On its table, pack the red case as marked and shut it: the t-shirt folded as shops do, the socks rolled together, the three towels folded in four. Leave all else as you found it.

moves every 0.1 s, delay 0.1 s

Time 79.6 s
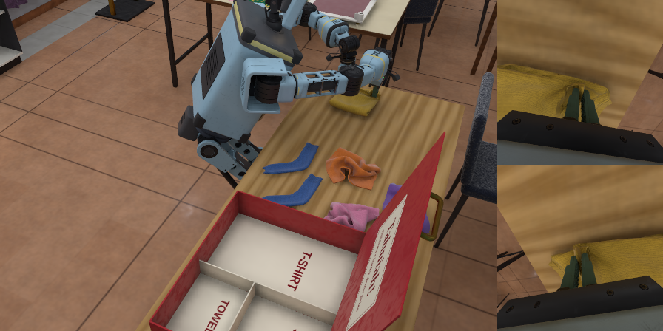C542 R645806706506599513453514413013e596743636 L614806724505600499547499588011e568744788

R505500509505500497500 L505500509504500497503
R506501513507500496500 L507501512505500497500
R508501514507500496503 L508501515506500498500
R509501514507500497500 L509501515506500497500
R508500514507500496500 L508500514506500497500
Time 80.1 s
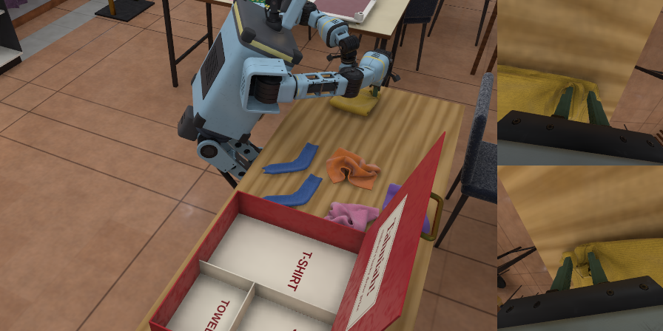C542 R648806711511597523454526415030e596745636 L617806730509599507547490588028e568743788

R506498511506500496500 L506498511504500498500
R504494508505500497500 L504495507502500499500
R504489505504500498500 L503489505
R503484504504500499500e503491495 L502483504500500500503
R501482503503500499500 L501482503
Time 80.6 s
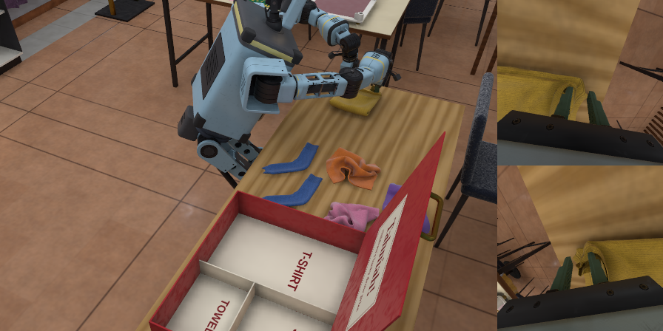C542 R651804717516593533456537418030e596746636 L620804735512598513547483587028e567741789

R500484501501500499503 L501484501e500489501
R500486499498500501500 L500485499499500501500
R499486498497500502500 L499487498498500501503
R497487497496500502500 L498488497
R496487495496500502503 L497488494499500501500
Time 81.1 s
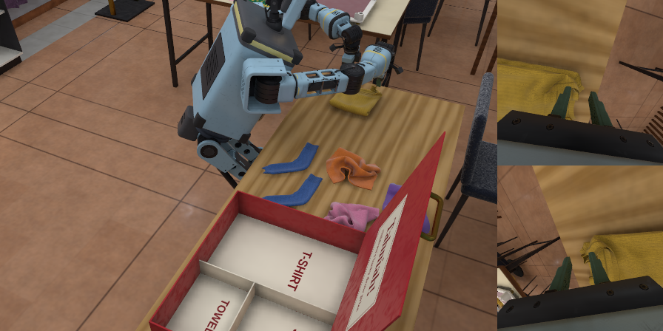C542 R651795717516593533456537418033e597740636 L620795736511599511547485587034e567736790

R496488493496500502500 L495488492498500501500
R496489491496500502500 L495488491498500501504
R494489489495500503500 L494488490498500501500
R493489488495500503503 L494489488498500501500
R492490487496500502500 L492490486
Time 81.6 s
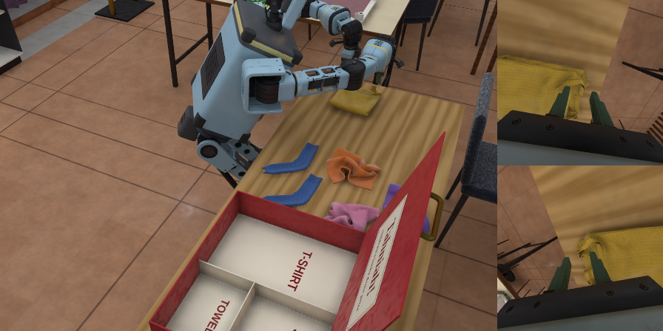C542 R649788712512596525454528416036e597736635 L618788731510599508547488588038e567734789

R492490485496500502500 L492490485499500501500
R493493487497500502500 L493492488499500501500
R494496491498500502500 L495495491499500501503
R497498496
hold
